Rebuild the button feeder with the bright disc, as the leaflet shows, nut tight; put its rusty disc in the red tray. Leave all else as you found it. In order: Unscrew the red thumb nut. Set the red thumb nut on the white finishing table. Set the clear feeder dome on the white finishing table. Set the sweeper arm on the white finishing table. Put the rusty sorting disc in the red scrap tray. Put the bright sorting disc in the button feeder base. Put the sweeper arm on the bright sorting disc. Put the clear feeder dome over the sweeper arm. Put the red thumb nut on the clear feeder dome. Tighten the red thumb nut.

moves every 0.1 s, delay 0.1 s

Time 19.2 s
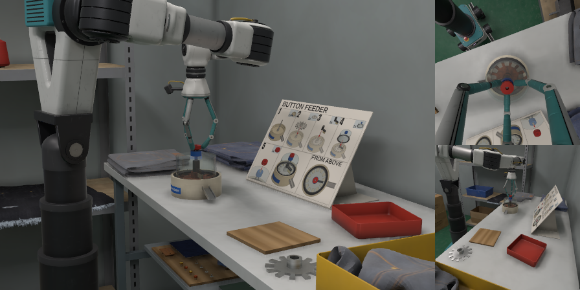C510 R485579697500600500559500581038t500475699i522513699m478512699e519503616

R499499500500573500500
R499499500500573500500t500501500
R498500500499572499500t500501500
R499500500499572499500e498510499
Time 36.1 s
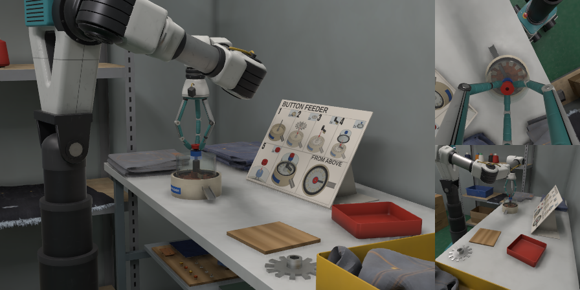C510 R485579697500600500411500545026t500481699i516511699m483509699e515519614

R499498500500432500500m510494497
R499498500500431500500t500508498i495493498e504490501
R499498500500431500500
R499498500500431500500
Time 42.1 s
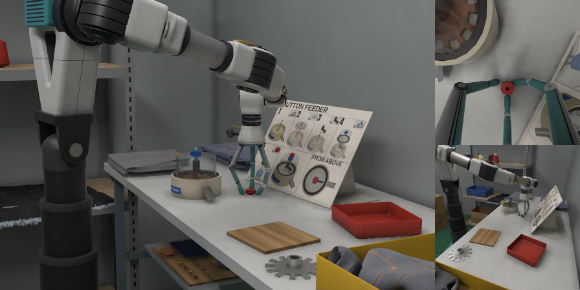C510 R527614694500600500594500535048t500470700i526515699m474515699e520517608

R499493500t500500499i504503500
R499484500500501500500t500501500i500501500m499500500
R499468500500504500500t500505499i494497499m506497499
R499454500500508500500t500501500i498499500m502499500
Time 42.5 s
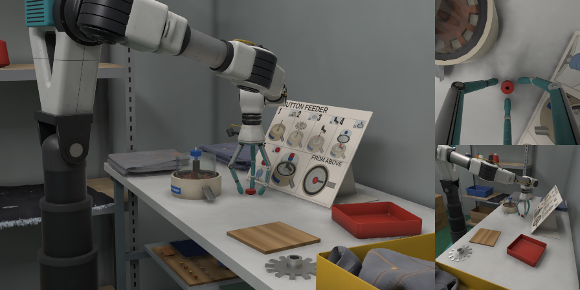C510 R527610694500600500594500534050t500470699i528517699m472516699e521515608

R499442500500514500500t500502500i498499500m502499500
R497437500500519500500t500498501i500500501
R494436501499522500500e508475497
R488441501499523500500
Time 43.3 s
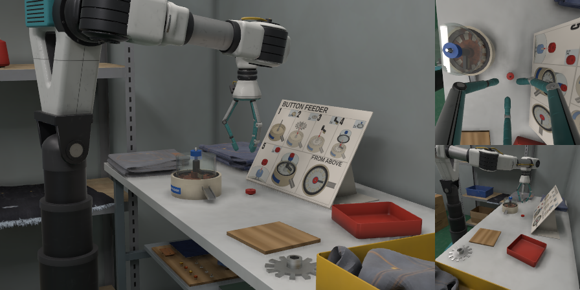C510 R521577695500600500600500493047t500470700i526515700m474515699e527501606

R444488504499523500500
R438495505499523500500
R435499505500523500500
R438501504500522500500
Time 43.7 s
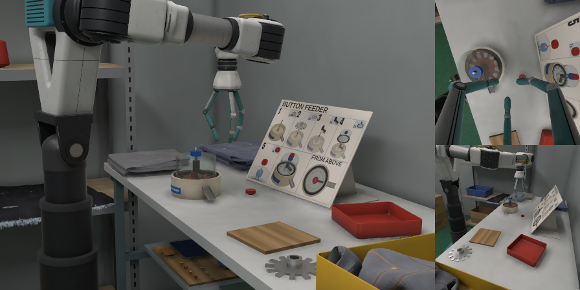C510 R503573696500600500594500467047t500470700i526515700m474515699e524501611

R448501503500518500500
R461501502500513500500
R476501501500508500500
R487500501
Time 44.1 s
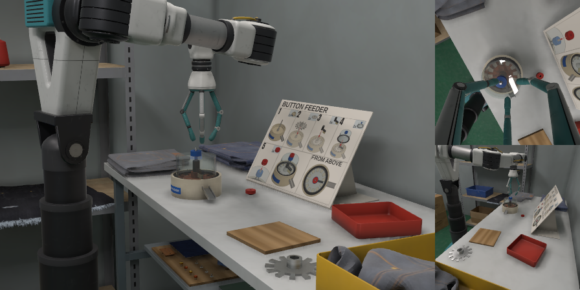C510 R486574697501600500585500448047t500470700i526515700m474515699e520502615

hold
hold
R498499500
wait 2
R499500500
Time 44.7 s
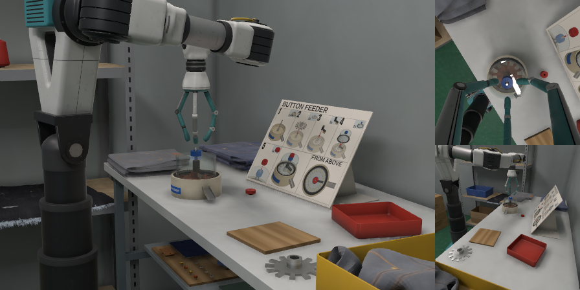C510 R485574697500600500585500447047t500470700i526515700m474515699e520502615

R499504500
R499509500
R499517500
R499523500
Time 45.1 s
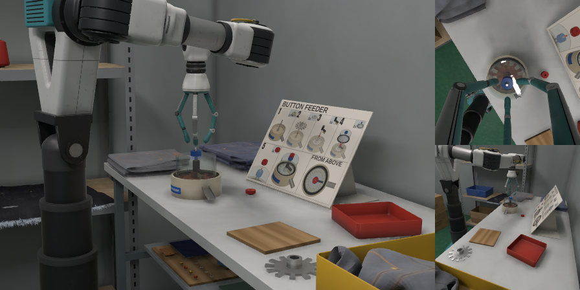C510 R485576697500600500585500447047t500470700i526515700m474515699e520504615

R499523500
R498518500500501500500t500504500i497498500m502499501
R498511500t500506500i495497500m504498501
Rt500506500m504498500
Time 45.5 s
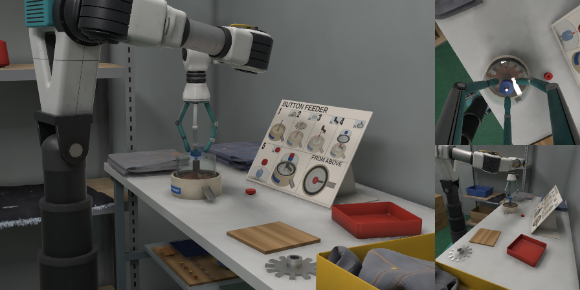C510 R485583697500600500584500446042t500474700i523514700m476514700e519507615

R499502500500500500500t500506500i495497500m505497500
Rt500506500i496497500m505497500
Rt500506500i496497500
Rt500501500i495497500m505497500
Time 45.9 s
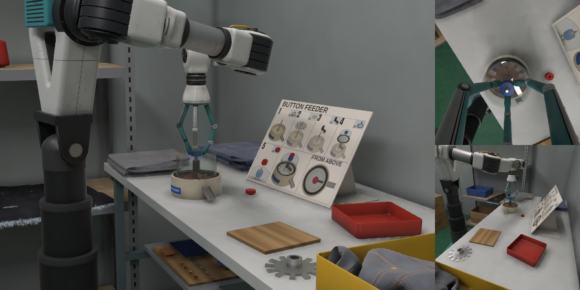C510 R485584697500600500584500446030t500478700i518510700m481511700e519507615

Rt500500499i499500499m501499499
Rt500511496i490494496m511493496
Rt500520494i480489492m521488492
Rt500526491i472484488m529484488
hold
Rm528483488
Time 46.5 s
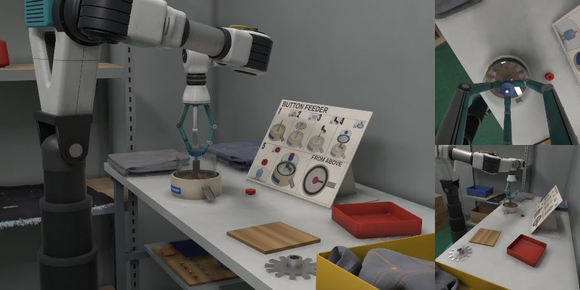C510 R485584698500600500584500446026t500481699i516509699m482511699e519507615

R499495499t500523492
R499489499
R499476499
R499462500
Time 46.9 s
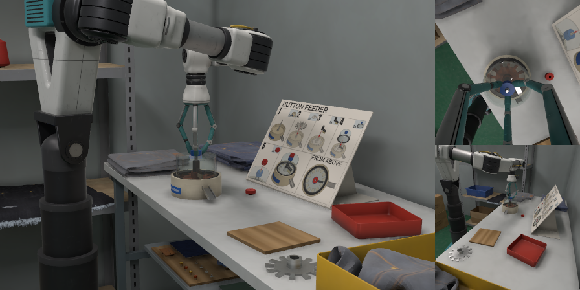C510 R485583697500600500584500446026t500481699i516509699m483511699e519506615

R500451499500502500500
R499444498500505500500
R502446488500511500500i473486488m528481487
R506454473500517500500
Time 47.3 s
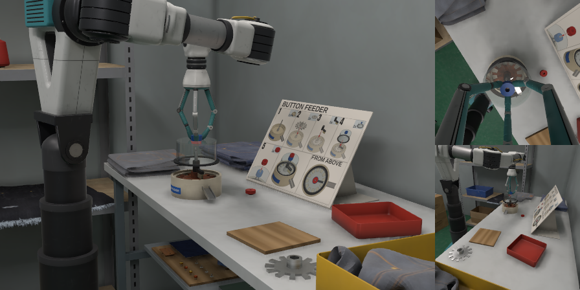C510 R486568697500600500583500444026t500482699i516509699m482511699e521498615

R512467455499521500500
R516481441499523500500
R518491434499523500500
R519497431499522500500e527509439
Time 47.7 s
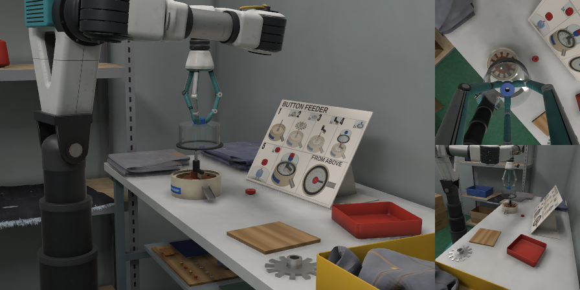C510 R491557680500600500565500424026t500482699i516509699m482511699e530495600

R519499430499522500500e524509435
R519501431499522500500
R517507434499523500500
R516514439499524500500
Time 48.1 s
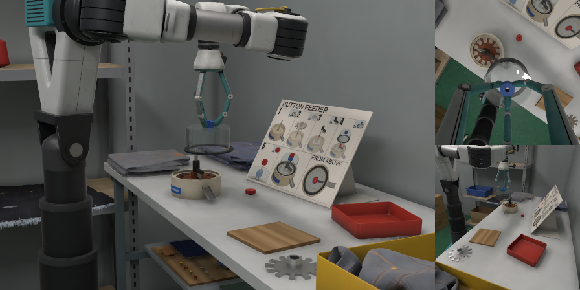C510 R497558660500600501547501412026t500482699i516509699m482511699e537498578

R513525448499525500500
R510537458499525500500
R507549470499525500500
R504559481499524500500
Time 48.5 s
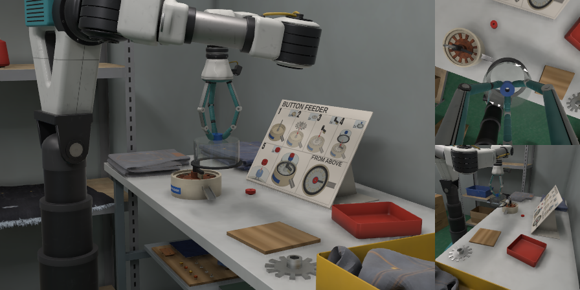C510 R502569641500600500517500401026t500482699i516509699m482511699e539504561

R501564490499523500500
R499563496499521500500
R498554499499516500500
R498540500500511499500
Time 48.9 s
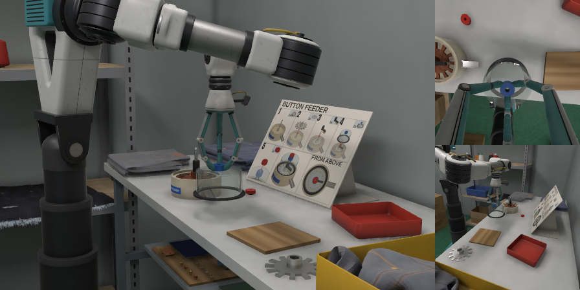C510 R502590639499600499492499400026t500482699i516510699m482511699e536514558

R498526500501506499500t500511497i487492496m515491495
R499514500t500501500i500500501m500500501
R499506500t500499500i501500500m499500500
Rt500498500i501501500m499500500
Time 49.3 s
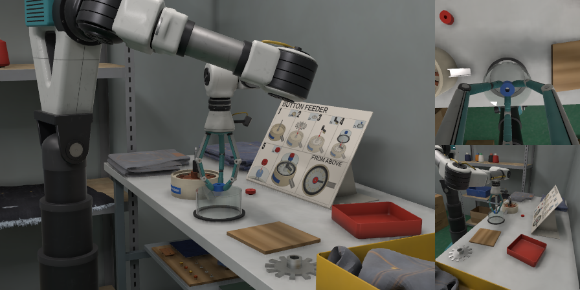C510 R502597639500600500487500401029t500480699i517510700m481512700e535518557

Rt500498499i501501499m499500499
Rt500498499i502501499m498501499
Rt500492500i507504500m493504499
Rm494503500
Rt500494501m496502500
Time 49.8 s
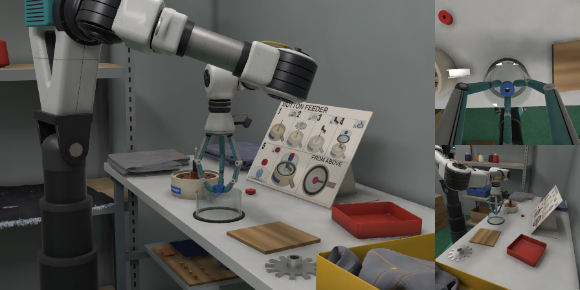C510 R502597639500600500487500401044t500472699i523514699m474515699e535518557

R498498500t500503500i498498500m503498500
R498492500t500504500
R498483500500501500500t500504500m504498500
R499467501500504500500t500502499i497498499m503498499
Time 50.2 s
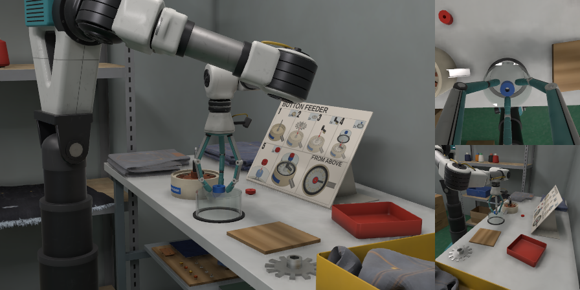C510 R502595639500600500487500401038t500475699i522512699m477513699e535517557

R498454503500509500500t500509498i488493497m512493497
R496448510500515500500t500503499i496498499m504497499
R493449519499520500500t500510498i488493497m513493497e505481523
R490460529499523500500t500495502i507504502m494504502e502485535
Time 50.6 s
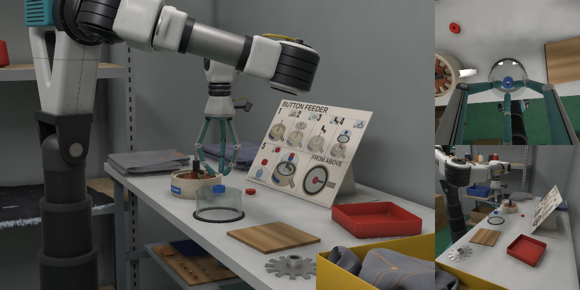C510 R502582640500600500476500403023t500481698i514508697m485509697e537511560

R488471538499524500500
R484482548500524500500t500492502i510506503
R482490556500524500500
R480496562500524500500
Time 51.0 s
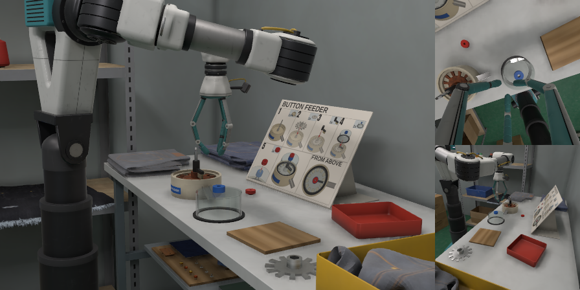C510 R498573655500600500448500415036t500476699i521512700m479512699e536509576

R479500566500525500500
R478501568500525499500
R478501567500525499500
R479501565501523499500
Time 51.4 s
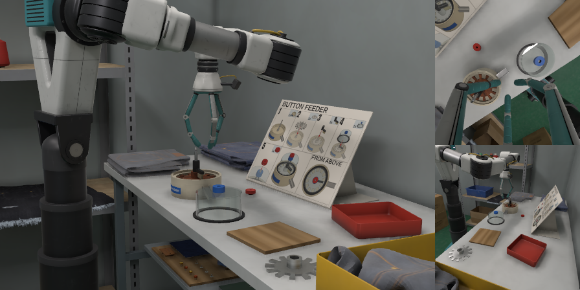C510 R491573677499600499426499433036t500475699i521512700m479512699e528510598

R480501560501522499500
R484501548501517499500
R488500535501513499500
R493500520
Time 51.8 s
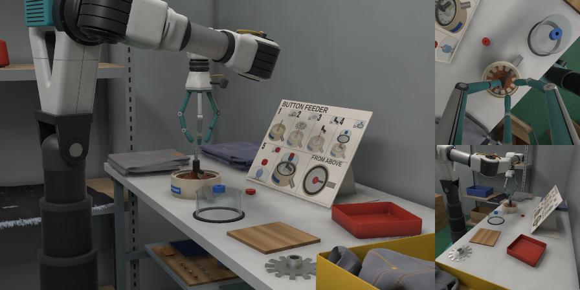C510 R486574695500600499413499450036t500475699i521512700m479512699e519510613

R496499510501504500500
hold
hold
hold
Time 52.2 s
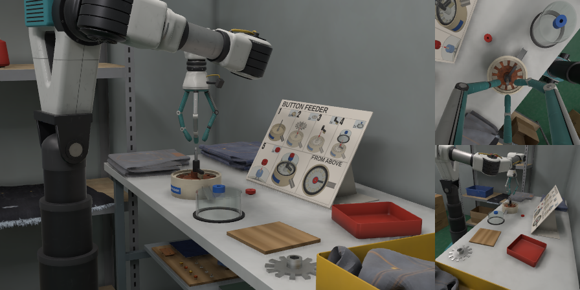C510 R485574697500600499412499453036t500475699i521512700m479512699e518510615

R498505500
R498511500
R499524500
R499533501
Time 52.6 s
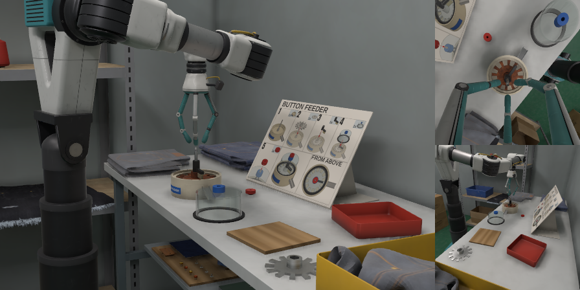C510 R485578697500600499412499453036t500475699i521512700m479512699e518511615

R498539501
R498539501501500499500
R498532500
R498524499t500503500i497499500m502499500
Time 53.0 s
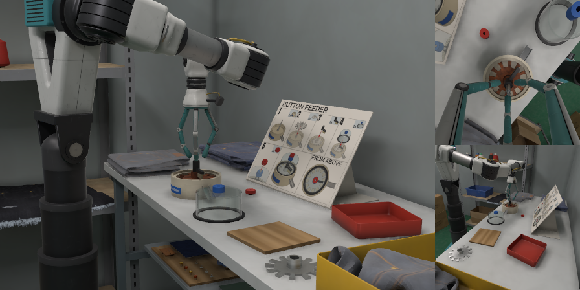C510 R485591698500600500412500453036t500476699i521512700m479512699e516517614

R499514500t500505500i495497500m504497500
R499508500500500500500
Rt500505500i495497500m504498500
Rt500505500i495497500m504498500
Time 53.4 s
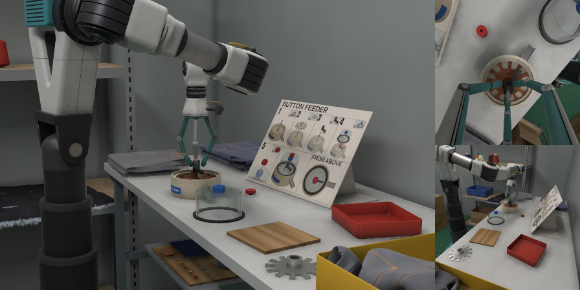C510 R485594698500600500412500453024t500482699i515509700m484510699e516519614

Rt500505500m504498500
Rt500505500i495497500m504498500
Rt500505500i499500500m499500500
Rt500503499i495497498m504498499
